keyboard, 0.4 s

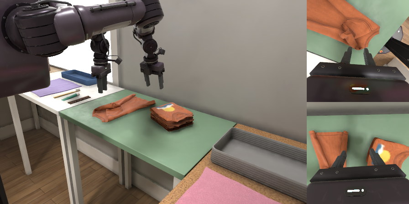R 14 339 1065, 15 97 19, 82 -2 -57, 70. L -238 353 1023, 0 100 0, -26 0 -97, 35. Base. Camera 482, 1 38 93, 100 -2 0

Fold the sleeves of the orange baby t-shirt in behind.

L> d9 f9 w20 q15
